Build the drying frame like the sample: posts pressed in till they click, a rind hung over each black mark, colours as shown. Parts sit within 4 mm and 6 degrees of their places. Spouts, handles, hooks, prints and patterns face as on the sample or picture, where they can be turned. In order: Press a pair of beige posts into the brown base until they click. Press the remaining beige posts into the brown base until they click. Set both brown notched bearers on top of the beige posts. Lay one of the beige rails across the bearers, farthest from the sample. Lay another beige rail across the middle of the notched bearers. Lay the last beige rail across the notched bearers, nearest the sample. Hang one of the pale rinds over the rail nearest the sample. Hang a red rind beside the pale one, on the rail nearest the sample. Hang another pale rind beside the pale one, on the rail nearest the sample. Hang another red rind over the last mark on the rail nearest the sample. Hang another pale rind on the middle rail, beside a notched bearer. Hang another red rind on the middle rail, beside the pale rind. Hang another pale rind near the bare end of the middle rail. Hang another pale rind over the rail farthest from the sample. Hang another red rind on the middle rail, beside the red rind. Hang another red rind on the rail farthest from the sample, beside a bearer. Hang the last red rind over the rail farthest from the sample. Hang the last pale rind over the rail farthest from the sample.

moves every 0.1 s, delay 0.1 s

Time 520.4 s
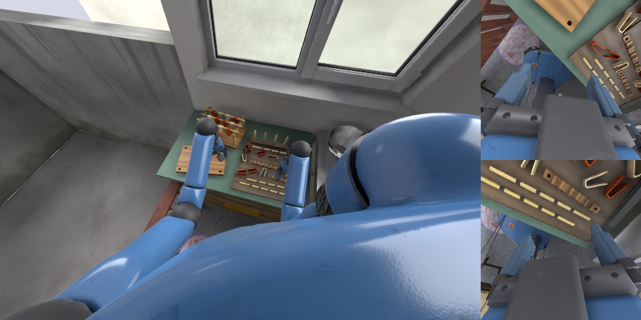C560 R559690339500600500592500538094e545652263 L469670350500600500592500539094e455636275

hold
B501501496
B504503487
L500500500 B509505474
B514507462
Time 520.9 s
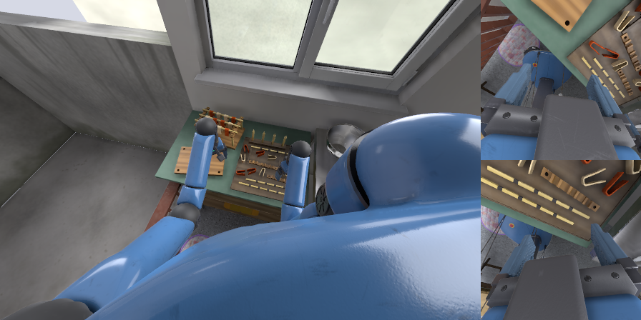C560 R559690340500600500592500539094e544652264 L469670350500600500592500539094e455636275

B518509451
B521511442
B524513434
B526513429
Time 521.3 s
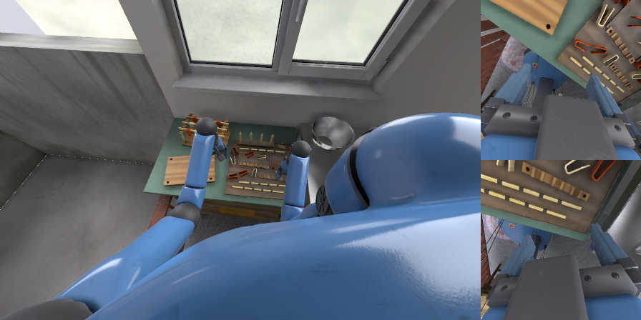C560 R559690339500600500592500539094e545652264 L469670350500600500592500539094e455636273

B527513426
B526513426
B526513426
B525513430
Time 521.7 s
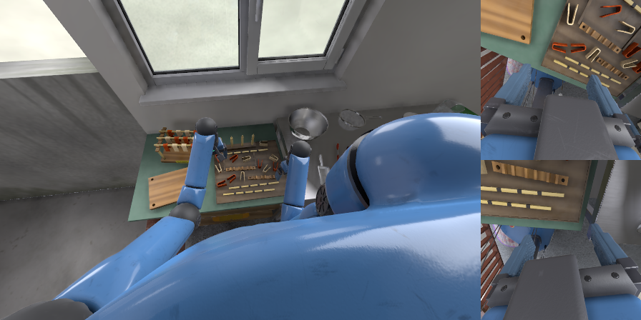C560 R560690339500600500592500539094e545652264 L469670350500600500592500539094e455636273

B523512436
B520510444
B516508453
B512507464
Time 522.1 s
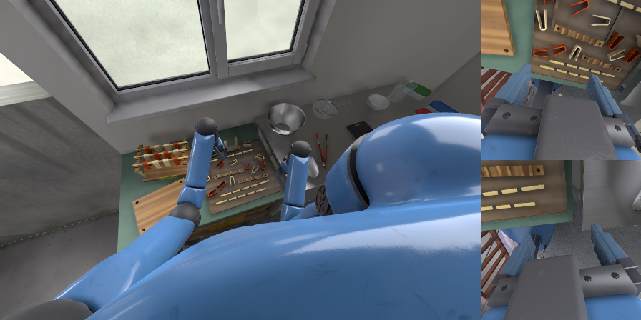C560 R560690339500600500592500539094e545652263 L469670350500600500592500539094e456636273

B508505477
B504502490
hold
hold
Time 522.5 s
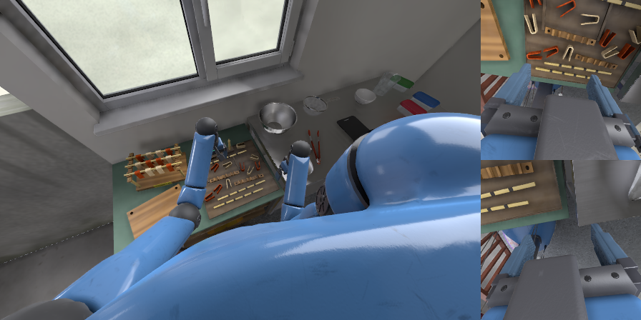C560 R559690339500600500592500539094e545652263 L469670350500600500592500539094e455636275

hold
hold
hold
R486498509502499501460 L488502511504502501460
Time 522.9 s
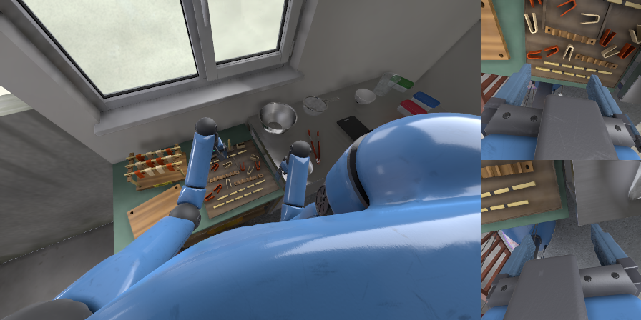C560 R559690340500600500592500539094e544652264 L469670350500600500592500539094e455636275

R472496518503498502460 L476504522509504502460
R462494524504497503460 L468506530512505503460
R457493527506497504500 L463507534514506503500
R455493529506497505460 L461506536516507504460
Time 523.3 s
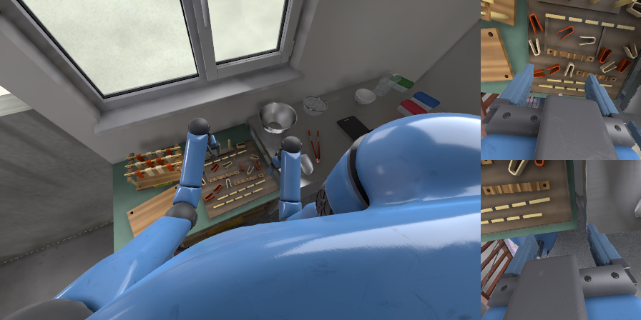C560 R547689348497600505591501542076e545652267 L459672360497599514595498533079e452636276

R455492529506497505471 L461506536516507505468
R455492529506496504500 L462505536515506505500
R455493529506496504500 L463505535515506505500
R455493529507497505500 L469504529513505504500
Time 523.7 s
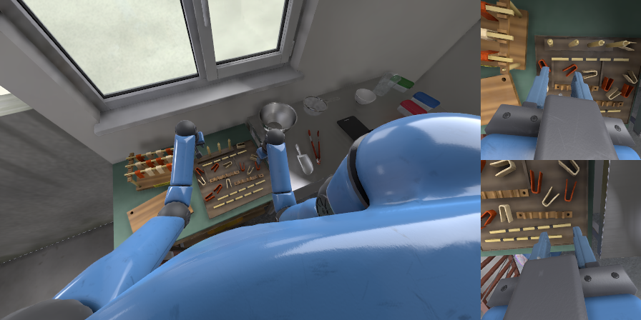C560 R527685360490599514588502547040e544652276 L442675376493593536597498523039e446636276

R455493529507497505500 L476503522510503503500
R455492529507497504500 L487501512506502502500
R455492529506497504500
R456492528506497504500
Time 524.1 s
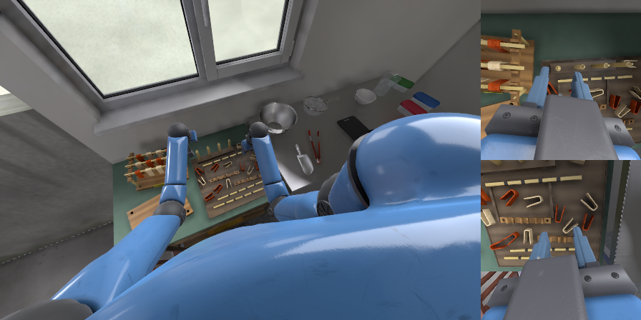C560 R507682373484596523586503551040e540650285 L433676384492588547598500518039e443636277

R456492529507497504500
R456492529507496503500
R455492529507497503500
R455492529507497504500
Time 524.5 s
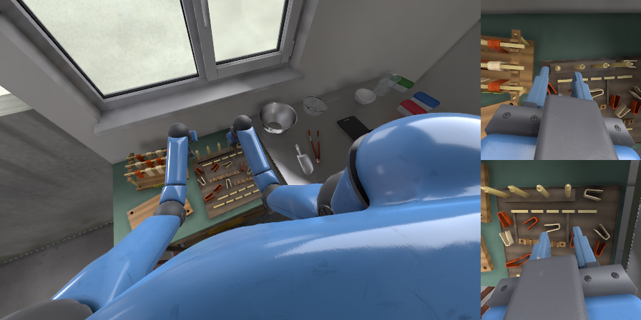C560 R487679386478593530583502555040e532646296 L433676384492588547598500518039e443636277

R457492528507497504500
R464493524506497503500
R474494518504498502500
R486496510503499501500
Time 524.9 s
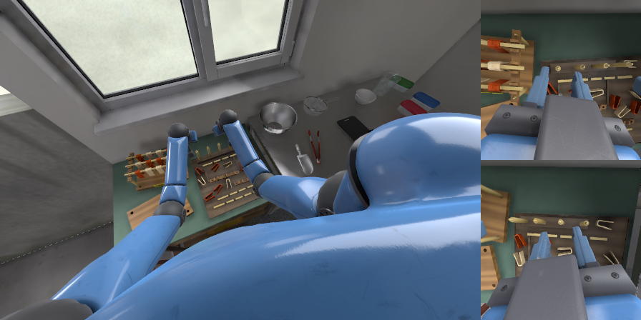C560 R470676397472589537581501559040e524641305 L433676384492588547598500518039e443636277

hold
hold
L500499500
hold
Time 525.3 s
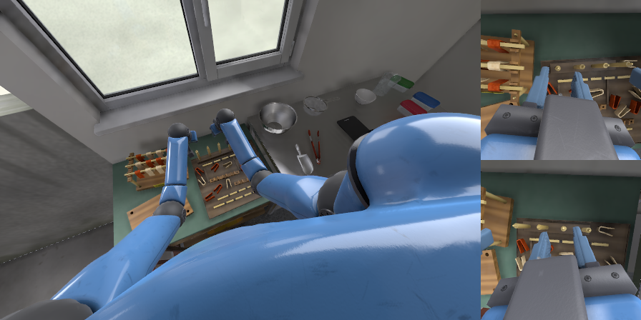C560 R467676398472588539581500559040e522639307 L433676384492588547598500518039e443636277

R500500500
R500502500 L500502500
R500507500e500506500 L500506500e500507500
R500513499e500514500 L500513499e500515500
R500519499e500520500 L500520499e500520500
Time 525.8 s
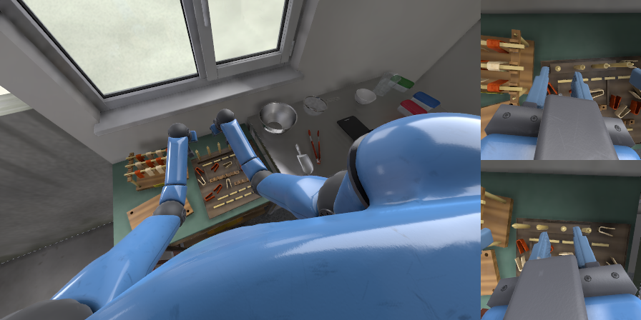C560 R467676399472588539581500559040e522639307 L433676384492588547598500518039e443636277

R500524500e500521500 L500524500e500521500
R500526500e500521500 L500526500e500521500
R500523500e500520500 L500522500e500520500
R500519500e500520500 L500519500e500520500
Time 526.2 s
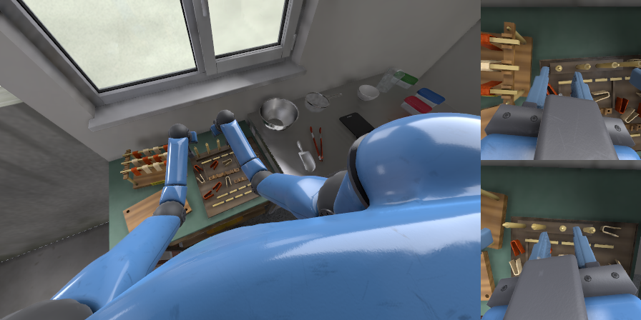C560 R467678398472588539581500559040e522640307 L433678384492588547598500518039e443636277

R500518500e500520501 L501518500e500520500
R500518500e500520501 L501518500e500520500
R500519500e500520500 L500519500e500520500
R500519500e500520500 L500520500e500520500
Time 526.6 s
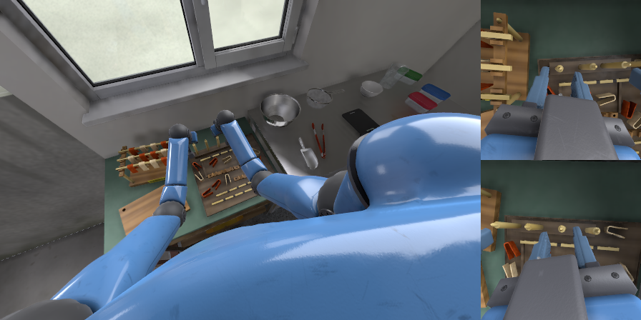C560 R467678398472588539581500559040e522639307 L433678384492588547598500518039e443636277

R500519500e500520500 L500519500e500520500
R500519499e500520500 L500519499e500520500
R500515499e500519501 L500515499e500519500
R500509500e499516501 L500509500e500516501
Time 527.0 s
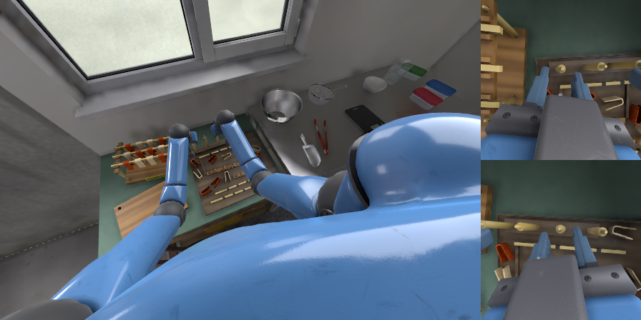C560 R467678398472588539581500559040e523640307 L433678384492588547598500518039e443636277

R500503500 L500503500
hold
hold
hold
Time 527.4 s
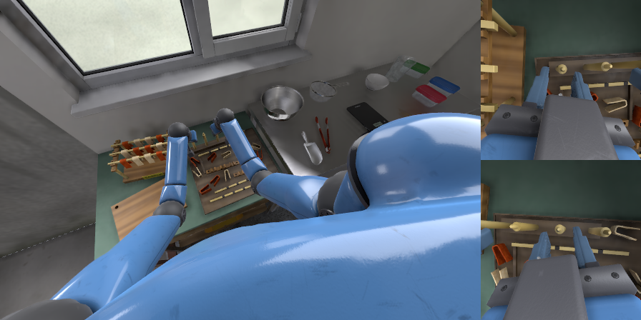C560 R467675398472588539581500559040e522639307 L433676384492588547598500518039e443636277

hold
R497510504 L499510505
R494521508 L498520510
R492527511 L497526514
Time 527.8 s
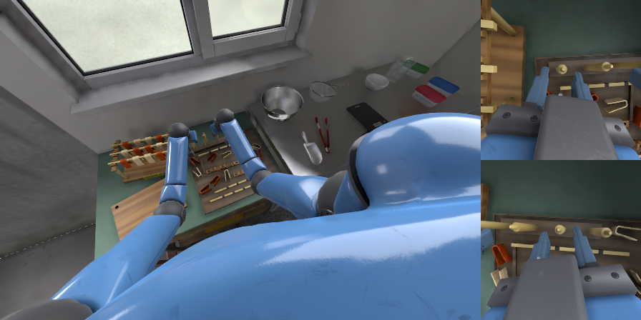C560 R467677399472588539581500559040e522639308 L433678385492588547598500518039e442635278

R491528512 L497528515
R492525510 L498525513
R494518507 L499518509
R497510503 L499509504
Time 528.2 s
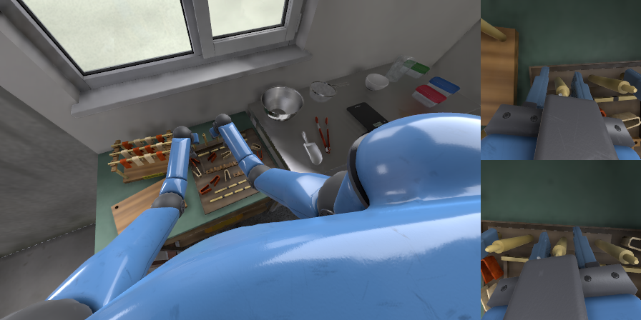C560 R463689404472588539581500559040e519636311 L432689390492588547598500518039e442631283

L500502501
hold
R500499499500500500461 L500499500500500500461
L500500500
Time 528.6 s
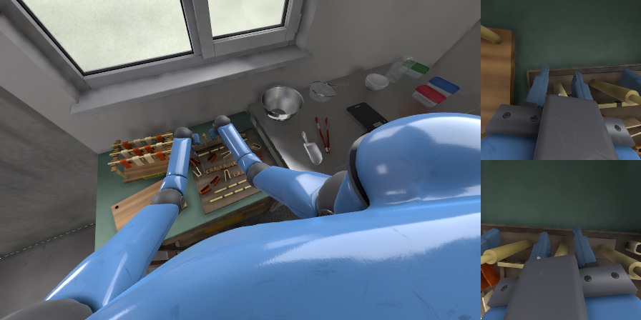C560 R462692405472588539581500559040e519635313 L432692392492588547598500518039e442629285

hold
hold
hold
hold
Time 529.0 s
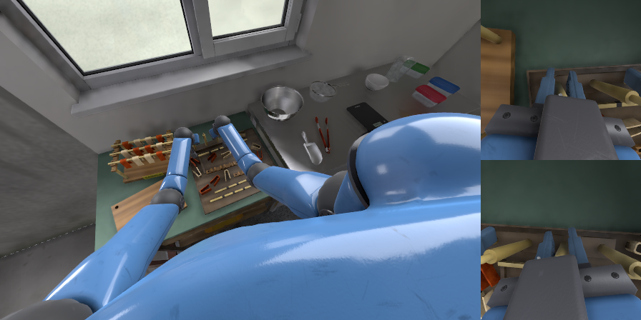C560 R462692405472588539581500559020e519635313 L432692392492588547598500518019e442629285

R501498500 L500497499
R501487500 L500486500
R500475496 L500474498
R497473480499500500500 L503466484
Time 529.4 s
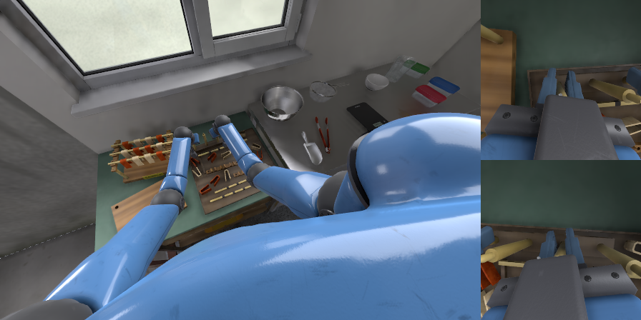C560 R463690405472588539581500559018e519635312 L432689392492588547598500518018e442629285

R494479462 L504463467499500499500
R488486453499499499500 L500465457
R480491452 L493469454499500499500
R474496455 L486476454498500499500
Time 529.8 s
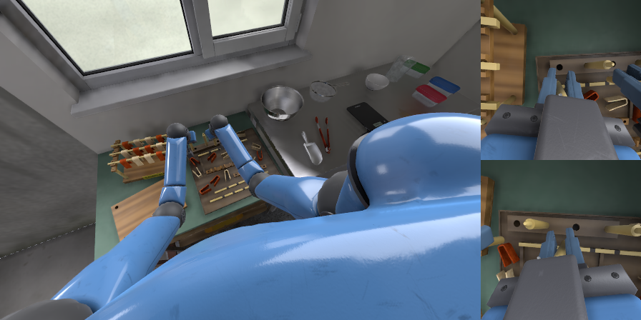C560 R460680391472588538580500560018e520640303 L432674380492588547598499518018e442637274

R472499457 L480481454
R470501459 L475485455
R468501460499500501500 L471489455
R466501461 L468493455
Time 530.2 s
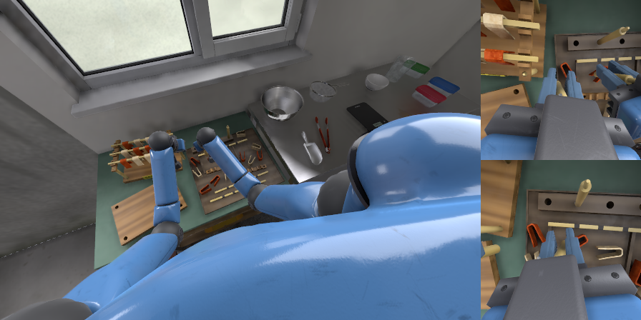C560 R448679372472588537580500560018e518644294 L425665360493589546598498518018e440645261

R464500463 L465497457
R462501465 L462501460
R461502467 L459504463500500500500
R459502470 L457507466
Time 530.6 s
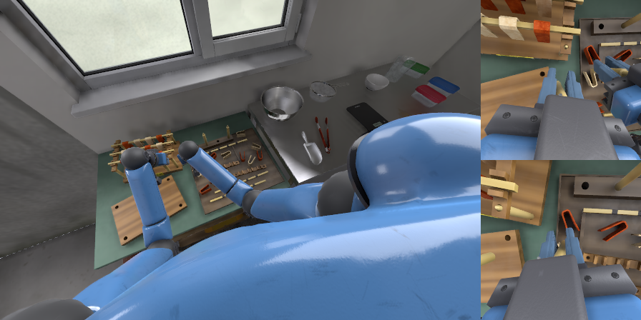C560 R432680356472588537580501560018e513643289 L410663341493589546598498518018e437649249

R456502474501499501500 L456509468
R454503479 L456511470500500501500
R454504485 L455513472
R460504491500499500500 L454515474500500501500
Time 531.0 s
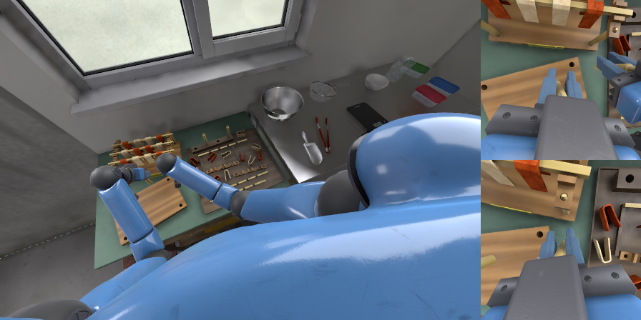C560 R413681344471588538580500560018e501638287 L391667327494589546599498517018e435650241

R470503496 L454516476
R484501499 L454516477501500501500
R495500500 L454516478
L454517479
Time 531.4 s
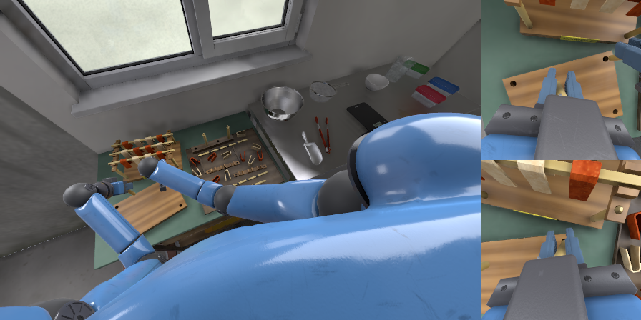C560 R400683341471588538579500561018e491630289 L370674316493588547599499516018e430650239

L454517480500500502500
L461514482
L470510486
L484505493
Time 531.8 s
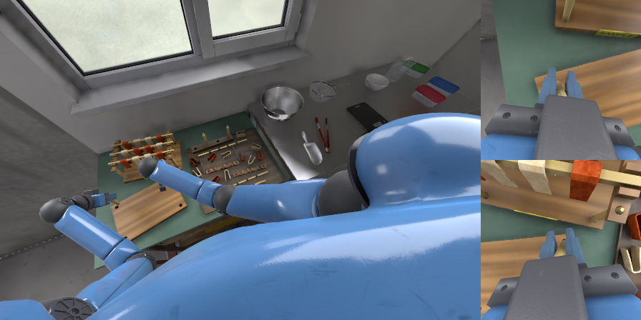C560 R399683342471588537579501561018e490630289 L351681307493588547599500516018e422648239

L496502498
hold
L501499500
hold
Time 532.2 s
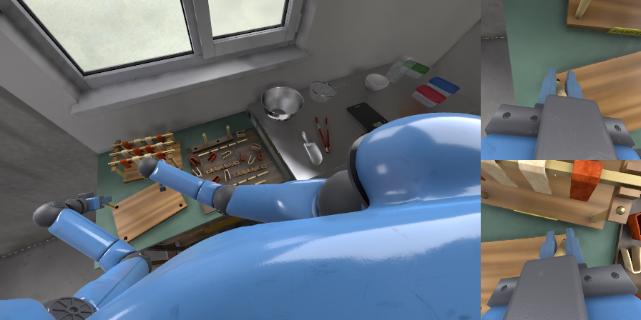C560 R399683342471588537579500561018e490630289 L346683305492588547599500516018e419647239

hold
R500506500 L500506501
R501512499499500499500 L500512501
R501513499 L500513500
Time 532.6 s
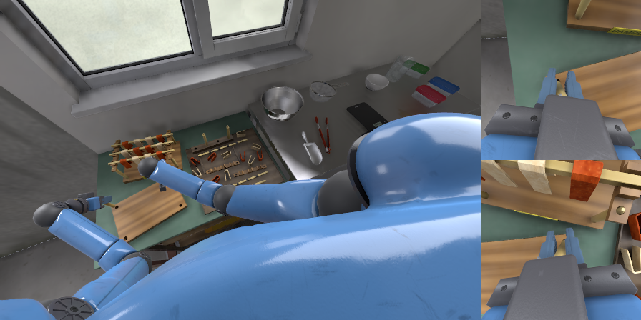C560 R399684342471588537579500561018e490630289 L346684305492588547599500516018e420647239

R500511500 L500511500
R500513500 L500512500
R500515500 L500515500
R500516499 L501517499
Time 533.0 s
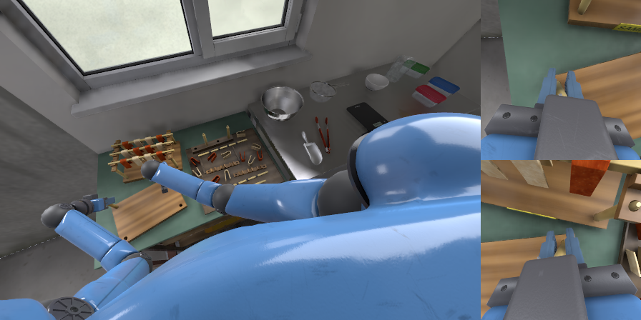C560 R399690341472589537579500561018e489629289 L346689305492588547599500516018e420647239

R500515499 L501516499
R501513499 L500513500
L500513500
hold
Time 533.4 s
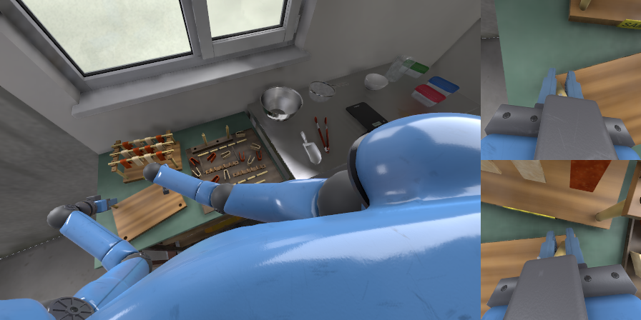C560 R397693342471588538579500561018e486628291 L344693307492588548599501516018e418647240

hold
R501507500 L500507500
R501502500499500499521 L500502500499500500521
R500501500 L500501500
